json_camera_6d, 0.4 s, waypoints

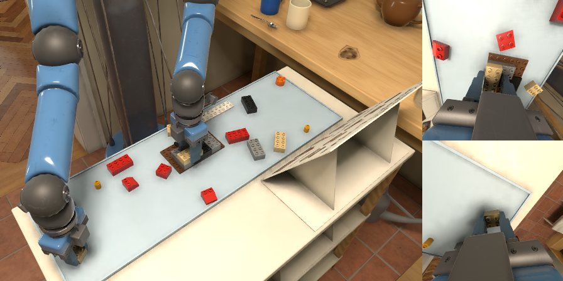R -300 248 813, -3 68 74, -26 71 -66, 30. L -58 30 987, -2 67 74, -63 -58 51, 40. Base. Camera 804, 3 -67 -74
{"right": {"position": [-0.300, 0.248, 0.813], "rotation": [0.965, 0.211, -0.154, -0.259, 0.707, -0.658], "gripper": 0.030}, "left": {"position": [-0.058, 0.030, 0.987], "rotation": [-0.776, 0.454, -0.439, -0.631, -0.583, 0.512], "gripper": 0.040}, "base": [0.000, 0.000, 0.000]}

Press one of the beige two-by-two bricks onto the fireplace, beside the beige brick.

{"right": {"position": [-0.286, 0.206, 0.792], "rotation": [0.956, 0.236, -0.177, -0.293, 0.699, -0.652], "gripper": 0.000}, "left": {"position": [-0.056, 0.013, 0.967], "rotation": [-0.776, 0.454, -0.439, -0.631, -0.584, 0.511], "gripper": 0.040}, "base": [0.000, 0.000, 0.000]}
